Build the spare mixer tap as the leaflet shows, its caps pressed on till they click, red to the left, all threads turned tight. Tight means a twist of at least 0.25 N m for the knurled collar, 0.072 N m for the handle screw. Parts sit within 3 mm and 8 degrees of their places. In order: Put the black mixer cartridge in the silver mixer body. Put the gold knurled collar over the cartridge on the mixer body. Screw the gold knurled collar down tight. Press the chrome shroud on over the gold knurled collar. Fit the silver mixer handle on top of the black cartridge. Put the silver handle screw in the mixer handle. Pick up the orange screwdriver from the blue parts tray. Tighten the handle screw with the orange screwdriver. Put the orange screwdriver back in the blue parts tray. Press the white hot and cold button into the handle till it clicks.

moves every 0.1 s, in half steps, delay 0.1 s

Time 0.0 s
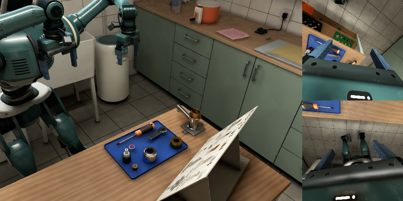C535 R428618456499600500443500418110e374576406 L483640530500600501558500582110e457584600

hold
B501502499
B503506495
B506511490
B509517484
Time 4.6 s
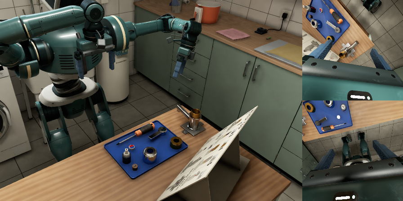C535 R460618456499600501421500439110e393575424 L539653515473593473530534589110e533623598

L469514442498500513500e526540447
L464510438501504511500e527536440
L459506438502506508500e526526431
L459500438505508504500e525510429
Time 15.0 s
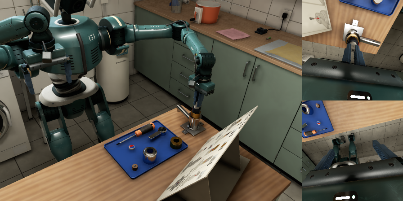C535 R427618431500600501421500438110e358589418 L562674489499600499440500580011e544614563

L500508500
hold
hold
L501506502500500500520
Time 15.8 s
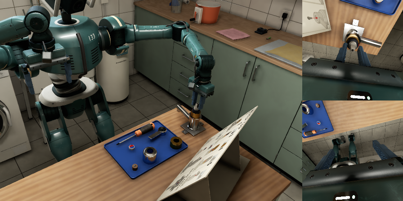C535 R427618431500600501421500438110e358589418 L562675489500600499440500580031e544614563

hold
L499474498
L498454496500498500503
L489460483500486500500
L475486466500468500512
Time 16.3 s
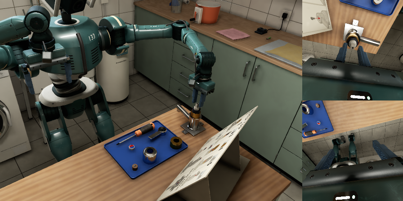C535 R427618431500600501421500438110e358589418 L562669489500600499439500579034e544612562

L461520444503438501500e500494450
L449548427501408502515e500502432
L445566419501392502500e497514422
L444574421501386502512e492520418
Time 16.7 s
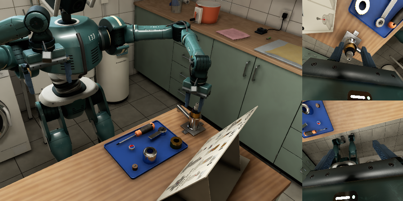C535 R427618431500600501421500438110e358588418 L553675476500600500408500538057e544613548

L447578424501384502500
L450578429501390502500
L461566444500412500500
L474546464500438500500
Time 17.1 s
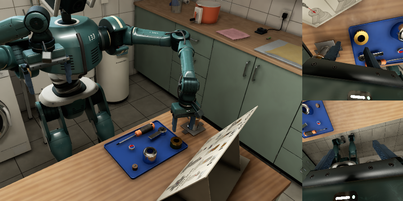C535 R427618431500600501421500438110e358589418 L542691460500600501408500460066e541619532

L486524483498466501500
hold
hold
L503498501500500500500
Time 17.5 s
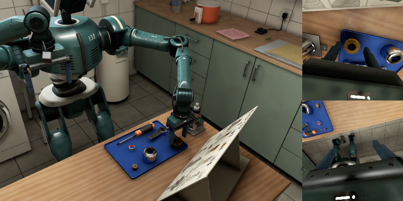C535 R427618431500600501421500438110e358589418 L539696457500600500419500442066e540621530

hold
L500500500
hold
hold
L497516504
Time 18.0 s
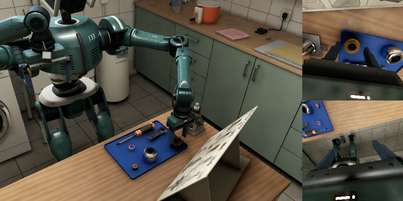C535 R427618431500600501421500438110e358589418 L539695457500600500419500441066e540621530

L496532509
L498538508
L499530503
L499516498
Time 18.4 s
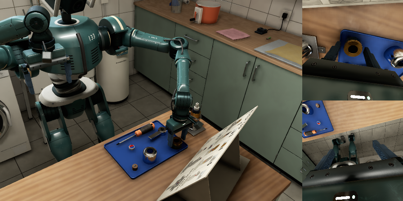C535 R427618431500600501421500438110e358589418 L539702458500600500419500442066e540624530

hold
hold
L500500500499500498460
L500500500499500498460
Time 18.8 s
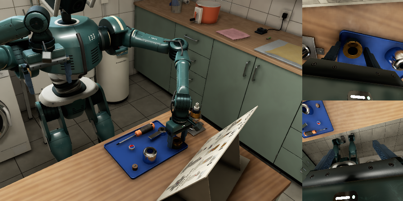C535 R427618431500600501421500438110e358589418 L539703458500600500419500442061e540624530

L500500500500500500460
L500500500500500500460
L500500500500500500490
L500500500500500500490
L500500500500500500490
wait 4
L501472502501488502500
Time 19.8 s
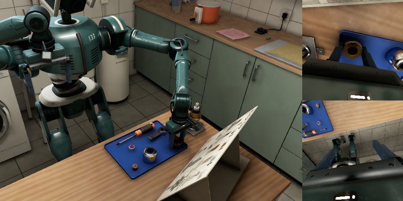C535 R427618431500600501421500438110e358589418 L539703458500600500419500442051e540624530

L506444506501472502500
L513420516500438500500
L520412528501406502500e510450535
L529410541501390502500
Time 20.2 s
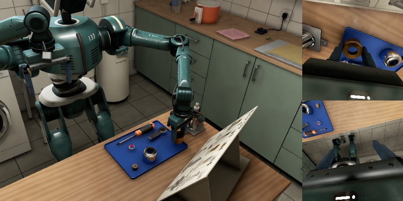C535 R427618431500600501421500438110e358589418 L541691460500600500442500418051e542616535

L536418549501388502500
L542428557501386502500
L547434561501386502500
L550440566502384504500
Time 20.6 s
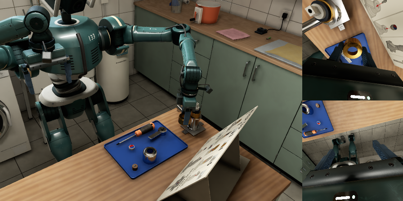C535 R427618431500600501421500438110e358589418 L549674471500600500521499402051e544609548

L552450570502386504500
L550468566501398502500e500490559
L542486557501414502500e499494548
L525514534503444501500e500504525
